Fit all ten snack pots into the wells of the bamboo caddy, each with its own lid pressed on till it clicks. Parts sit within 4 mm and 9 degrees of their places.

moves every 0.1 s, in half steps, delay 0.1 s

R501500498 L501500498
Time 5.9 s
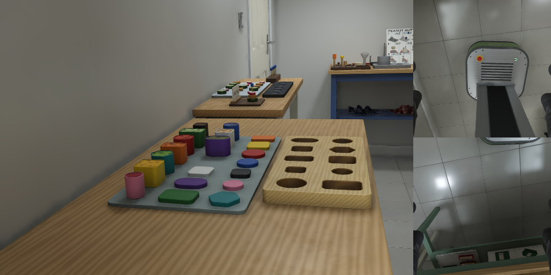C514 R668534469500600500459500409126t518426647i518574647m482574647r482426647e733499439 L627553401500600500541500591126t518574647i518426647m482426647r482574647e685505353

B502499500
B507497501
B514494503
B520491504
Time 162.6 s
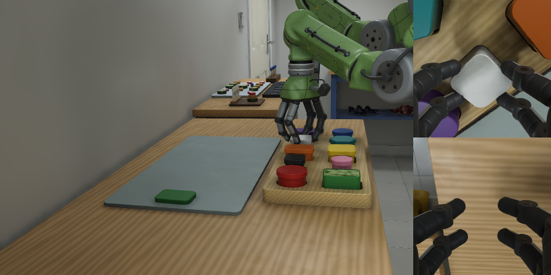C514 R576552616500600500474500404031t518476647i518524646m482524646r482476646e612517553 L551572523499600501413500451038t519525647i518471647m482474646r482524646e586529457

hold
Lt499486496i501519495m501520494r501483495
L501508496t499474489i501536485m501536484r501467485
L501514496t499464482i501549473m500548472r501454473
L501518496t499465482
L501522496
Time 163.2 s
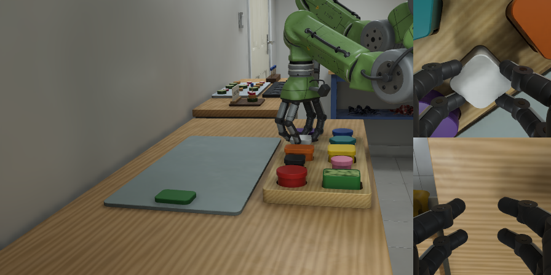C514 R576552616500600500474500404031t518476647i518524646m482524646r482476646e612517553 L551572523499600501413500451034t520523646i518473646m482476645r482522645e586529457

L501526496r500455473
Lm500546474
L500520494
L500506494
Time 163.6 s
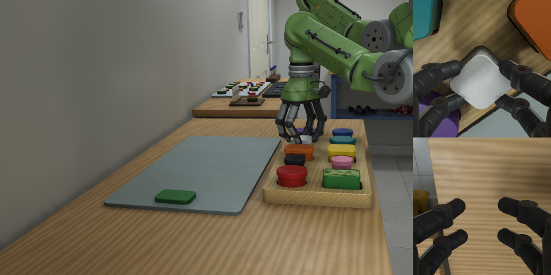C514 R577552616499600500474500404031t518476647i518524646m482524646r482476646e612517553 L551573523499600502413500451033t521522645i518473645m482476645r482521645e586529457

L500492497
L498480499494500498500
L497472503491500495500
L499480502493500496500
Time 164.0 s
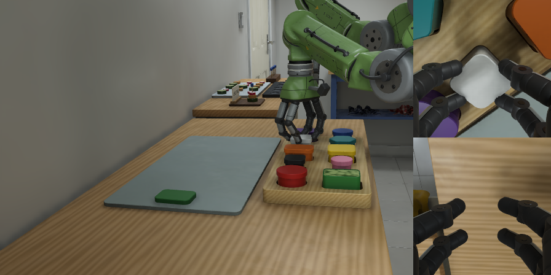C514 R576552616500600500474500404031t518476647i518524646m482524646r482476646e612517553 L551570523501600498413500451033t521522645i518473645m482476645r482521645e585527460

L500490500
hold
hold
hold
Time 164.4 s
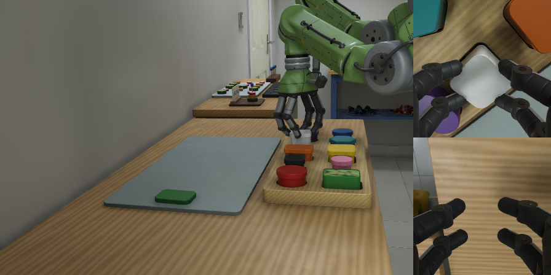C514 R576552616500600500474500404031t518476647i518524646m482524646r482476646e612517553 L550569524502600496413500451033t521522645i518473645m482476645r482521645e584526461

hold
L504506493506502502500t499482493i500527491m500526490r500475490
L506514490510504506500t500501500i500501500m500501500r500499500
L505516491509504505500i500499500m500499500r500501500
L504514495t500501500m500499500r500501500
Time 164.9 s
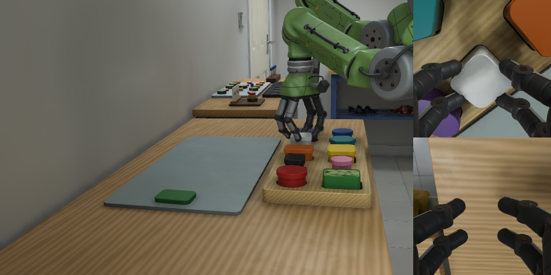C514 R576552616500600500474500404031t518476647i518524646m482524646r482476646e612517553 L551571523499600501412500453038t521525646i518471646m482474646r482524646e587529457

L503510497t500501500i500500499m500499500r500501500
L501504498t500502500i500499500m500499500r500501500
L501502498t499507500i500494500m500494500r500509500
Lt498509500i500493500m500492500r500511500
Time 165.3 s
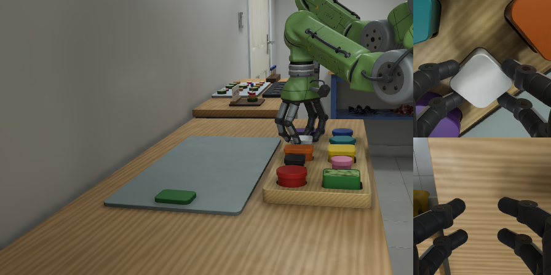C514 R576552616500600500474500404031t518476647i518524646m482524646r482476646e612517553 L551573523499600501411500453046t521529646i518467646m482470646r482528646e587529456

Lt497508500i500493500r500509500
Lt498503501i500498501m500497501r500503501
Lt499500501i500502501
hold
L503488497t500507500i500495500m500493500r500507500
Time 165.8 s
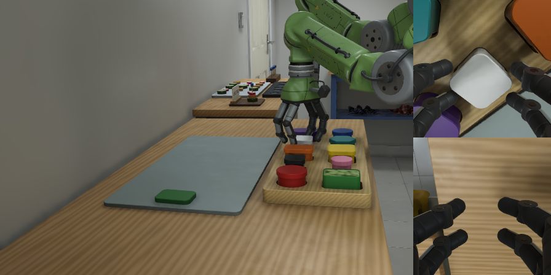C514 R576552616500600500474500404031t518476647i518524646m482524646r482476646e612517553 L551573523499600501412500453054t518534647i518464647m482465647r482534647e587529456

L500468497t500513500i500488500m500488500r500513500
L486456485500496500500i500488500m500488500r500513500
L462456465500492500500i500492500
L441468446500488500500t500503500
